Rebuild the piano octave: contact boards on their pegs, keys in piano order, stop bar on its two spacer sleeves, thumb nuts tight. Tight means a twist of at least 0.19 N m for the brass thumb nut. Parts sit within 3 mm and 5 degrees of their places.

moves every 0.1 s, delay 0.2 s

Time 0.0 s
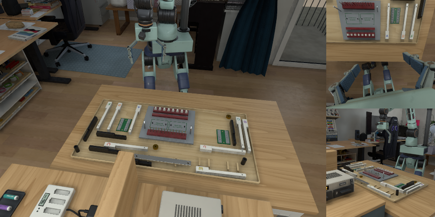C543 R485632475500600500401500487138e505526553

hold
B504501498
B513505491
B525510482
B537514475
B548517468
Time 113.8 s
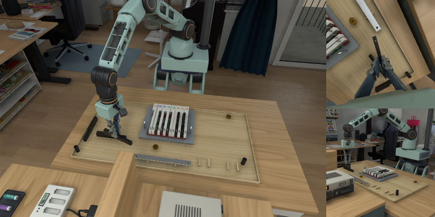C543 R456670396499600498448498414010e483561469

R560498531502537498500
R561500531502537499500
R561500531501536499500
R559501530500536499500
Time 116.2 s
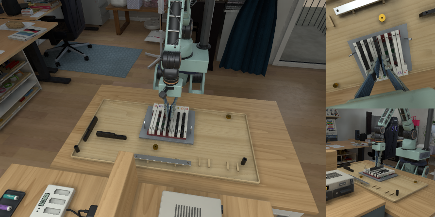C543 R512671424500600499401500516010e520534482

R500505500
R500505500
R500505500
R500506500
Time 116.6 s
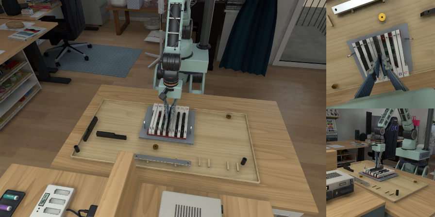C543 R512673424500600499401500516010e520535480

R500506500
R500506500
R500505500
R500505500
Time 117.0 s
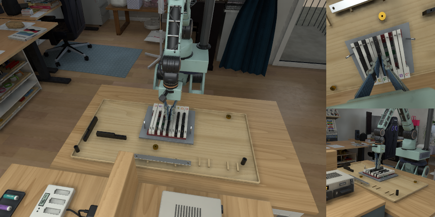C543 R512675424500600499401500516010e520536479

R500505500
R500506500
R500506500
R500505500
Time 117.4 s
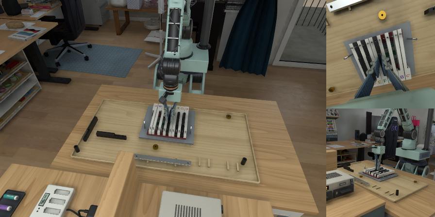C543 R512678424500600499401500516010e519537477

hold
hold
R500500500500500500510
R500500500500500500505
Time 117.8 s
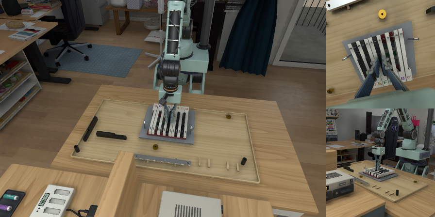C543 R512679424500600499401500516010e519538476

hold
R500497500
R500492500
R494484499500496500500
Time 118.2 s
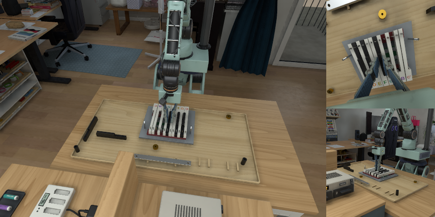C543 R512679424500600499401500516015e519538476

R485478497500490500500
R469482493500480500500
R452492489501470500500
R440498486501463500500
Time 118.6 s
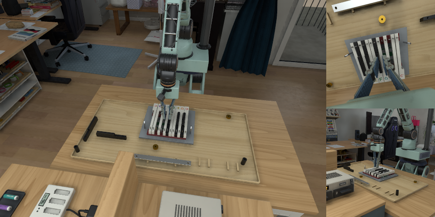C543 R507672423500600499400500505015e518535480

R435500485500459500500
R434500486500457500500
R433500485500457500500
R435501485500458500500
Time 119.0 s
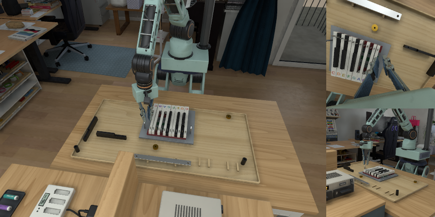C543 R481671417500600500413500451015e503540479

R436502486499458500500
R440509487499462501500
R451518489499469501500
R468521492499478501500
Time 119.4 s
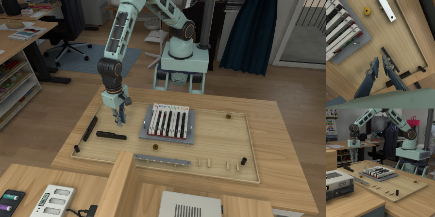C543 R450672410501600500464501407015e480555478

R485516496499489501500
R496508498
R500503498500499501500
hold
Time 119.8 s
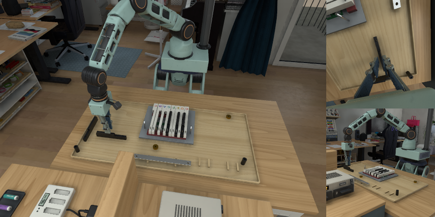C543 R441679408501600500484500401015e473564476

hold
R500503501499500500508
R500508502
R500512502
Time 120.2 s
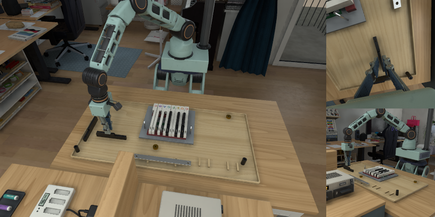C543 R441680407500600500485500401017e473564476

R500513501
R500511500
R500507500
R500503500
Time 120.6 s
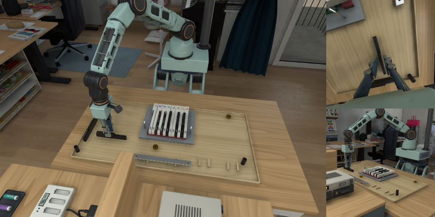C543 R441685408500600499485500401023e472566475

R500501500
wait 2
R500500500500501500477
hold
R500500500500500500500
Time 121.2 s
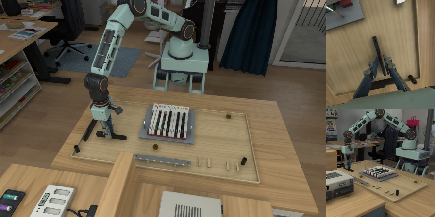C543 R441686408500600499485500401023e472567475

hold
hold
hold
R501497500500501500500
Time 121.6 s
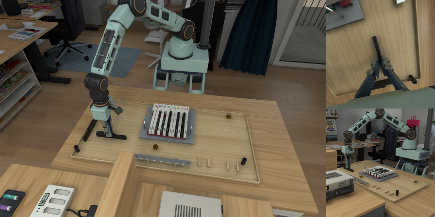C543 R441686408500600499484500401010e472567475

R503491501500502500500
R514481504500509500500
R530468508500521500500
R545461513500532500500
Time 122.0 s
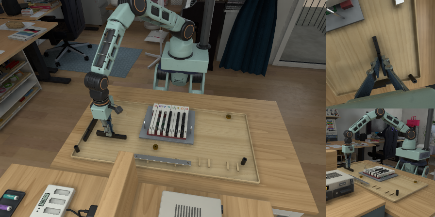C543 R442683408500600499481499402010e474562476

R558461517501540499500
R563473518501544499500
R566486519501547499500
R566495519501547499500
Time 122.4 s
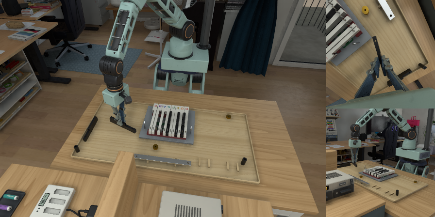C543 R460669413500600498443498418010e487547480

R565499519501546499500
R560503517501542499500
R553507515501537499500
R536509510501526499500
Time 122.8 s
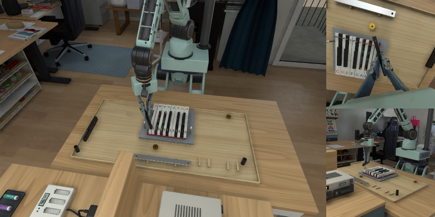C543 R491665423500600499401499483010e511534485

R518509505500514499500
R507507502500506499500
hold
hold
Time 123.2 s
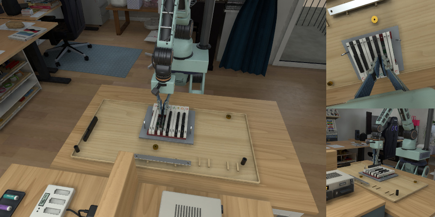C543 R504669427500600499401500515010e517533485

R500500500
hold
R500501499
R500502497
R501502495
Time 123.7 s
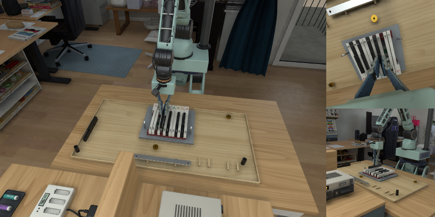C543 R505670427500600500401500516010e517533484

R501502496
R501501498
R500501499
R500501499
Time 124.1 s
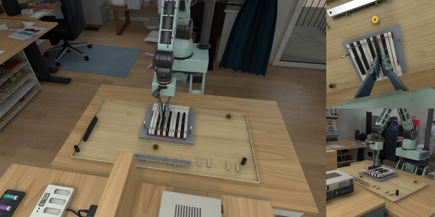C543 R505671425500600500401500516010e516534483

R500503500
R500503500
R500504500
R500505500
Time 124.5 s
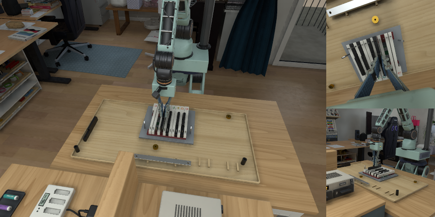C543 R505671425500600500401500516010e516535482

R500505500
R500505500
R500506500
R500506500
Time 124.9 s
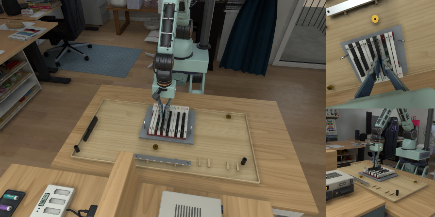C543 R505673425500600500401500516010e516535481

R500505500
R500505500
R500506500
R500506500
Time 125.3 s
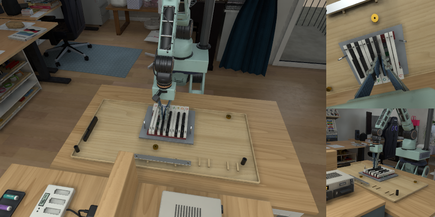C543 R505676425500600500401500516010e516536479

R500506500
R500505500
R500505500
hold
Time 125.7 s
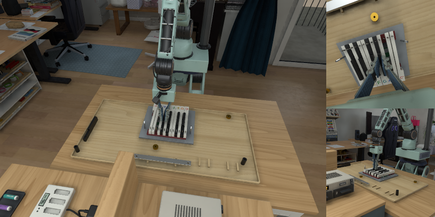C543 R505679425500600500401500516010e515538477

hold
R500500500
hold
R500500500500500500510
R500500500500500500505
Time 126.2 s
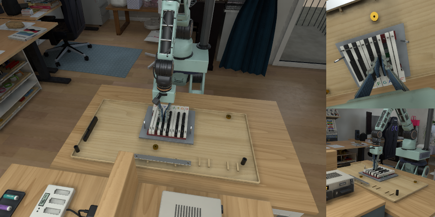C543 R505680425500600500401500516010e515538477

hold
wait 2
R499496500
R498490500
R489482500
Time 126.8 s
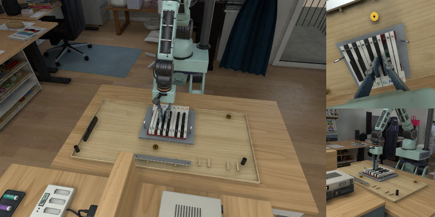C543 R505680425500600500401500516015e515538477

R476478499
R458484498
R444493497
R435499497
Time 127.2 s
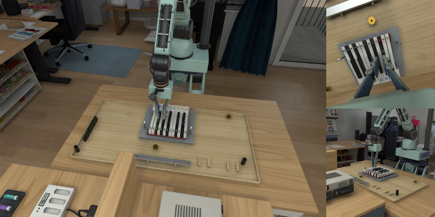C543 R498672425500600499401500516015e512536482

R433500497
R434500497
R433500497
R435500497
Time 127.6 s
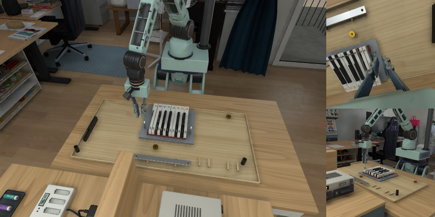C543 R474671423501600500401501516015e502540480

R434500497
R433501496
R434503496
R441511497
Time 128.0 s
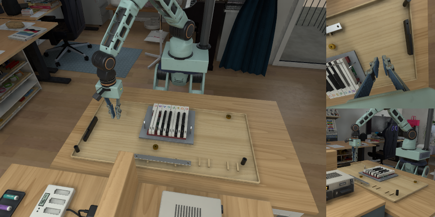C543 R445671422501600500401501516015e487549478

R451519498
R468520498
R486515498
R496507499
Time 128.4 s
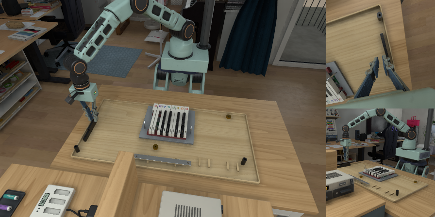C543 R419675420501600500401501516015e473564475

hold
hold
hold
R500504500500499500508
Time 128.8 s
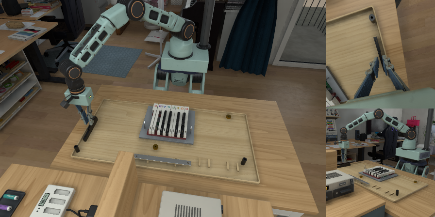C543 R415679420500600499401500516015e471568475

R500508501
R500512501
R500513501
R500511500
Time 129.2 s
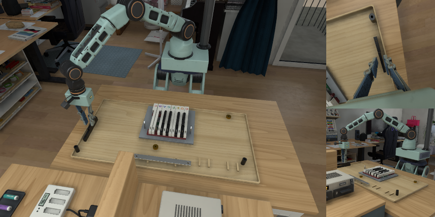C543 R415681420500600499401500515023e470569474

R500507500
hold
hold
hold
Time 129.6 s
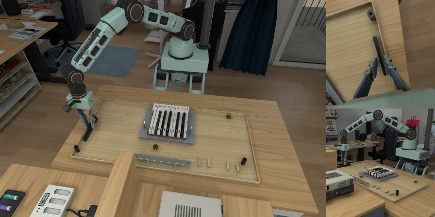C543 R415685420500600499401500515023e470571474

R500500500500500500477
hold
hold
hold
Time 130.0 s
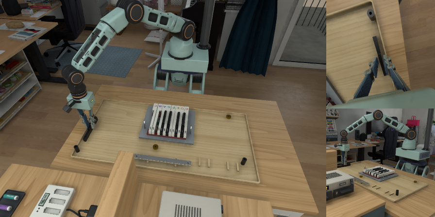C543 R415686420500600499401500515015e470571474

hold
hold
R501499500
R505494500
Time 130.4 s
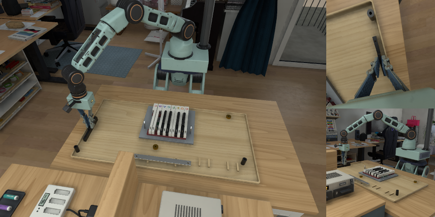C543 R415686420500600499401500515010e470571474

R512487501
R530474502
R548464504
R559462505
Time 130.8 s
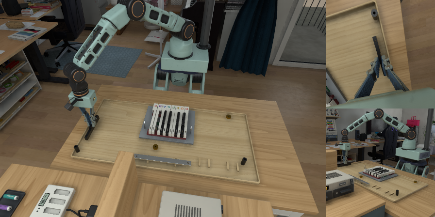C543 R421680421500600499401500515010e474563475

R564469506
R567482506
R567493506
R566499505
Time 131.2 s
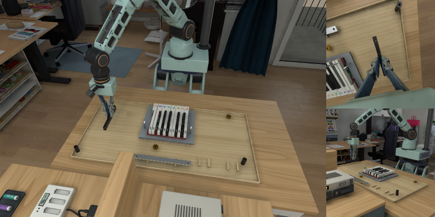C543 R445667423499600499401499515010e487548480

R567500505
R567500505
R565500505
R556503505
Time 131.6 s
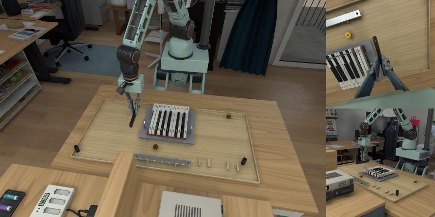C543 R478666426500600499401500515010e506536485

R546506504
R526507502
R511506501
R503504500
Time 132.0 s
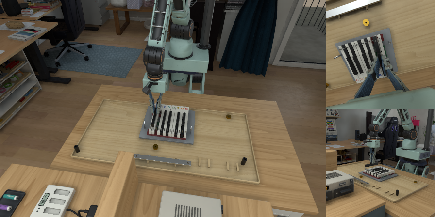C543 R497668428500600500401500515010e513533486

hold
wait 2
R500500499
R500501497
R500502495
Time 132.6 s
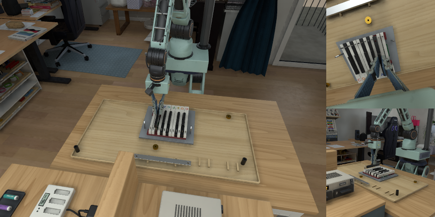C543 R498669428500600500401500515010e514534485

R500503495
hold
hold
R500501500
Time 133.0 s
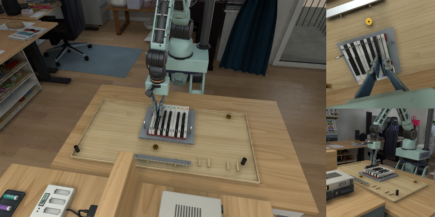C543 R498670426500600500401500515010e513535483

R500503500
R500504500
R500503500
R500504500
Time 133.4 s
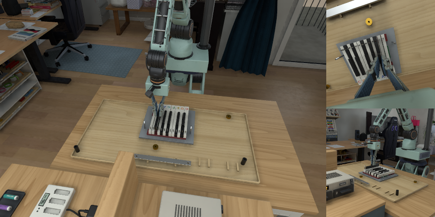C543 R498671426500600500401500515010e513535482

R500505500
R500506500
R500506500
R500506500
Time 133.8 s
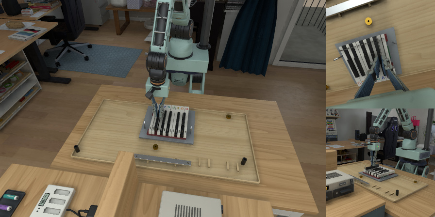C543 R498673426500600500401500515010e513536482

R500505500
R500505500
R500506500
R500506500
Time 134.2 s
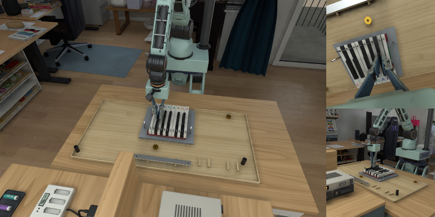C543 R498676426500600500401500515010e512537480

R500506500
R500505500
R500505500
R500504500
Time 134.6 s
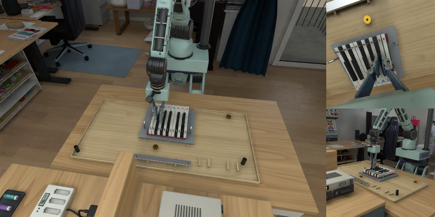C543 R498678426500600500401500515010e512538478

hold
hold
R500500500500500500510
R500500500500500500505
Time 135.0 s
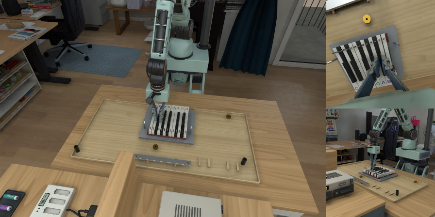C543 R498679426500600500401500515010e512539477

hold
hold
R500499500
R500494500
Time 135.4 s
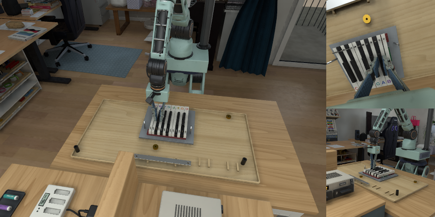C543 R498679426500600500401500515015e512539477

R503488498500499500500
R512481493500496500500
R524479485500492500500
R539486476500487500500
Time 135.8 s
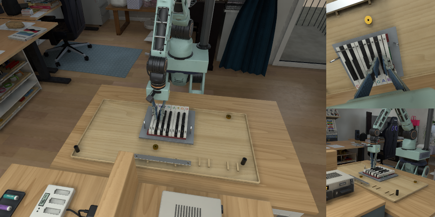C543 R499676426500600500401500514015e512537479

R550495469500484500500
R555500466500482500500
R556500466500482500500
R556500466500482500500
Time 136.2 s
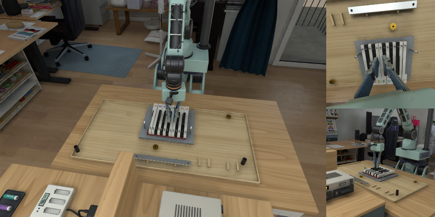C543 R521671413500600500401500490015e521538475

R557500465500481500500
R557500464499481500500
R556500465499482500500
R557500465499481500500
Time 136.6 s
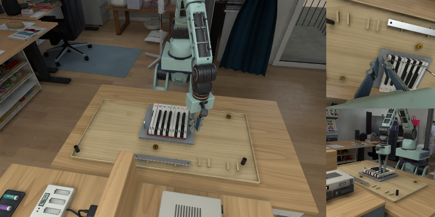C543 R543671400500600501406500466015e528544468

R556501466499481500500
R555501466499482499500
R556504465499482499500
R552512468499483500500
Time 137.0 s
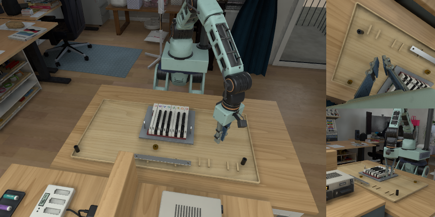C543 R567671386500600500419500441015e538555458

R544518474499486500500
R527517483499491499500
R513512490499495499500
R504505495
